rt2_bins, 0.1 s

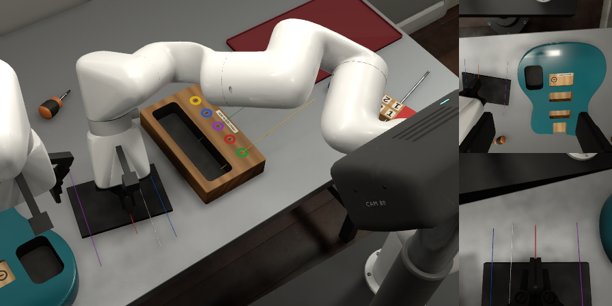R 393 111 84, -46 9 -88, 19 98 0, 0. L 338 299 288, 0 0 -100, 0 100 0, 89. Camera -248 387 1164, 47 -37 -80, -54 -84 7

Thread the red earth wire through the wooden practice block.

0 132 120 134 126 125 121 255 128 128 128 128 128 128 0
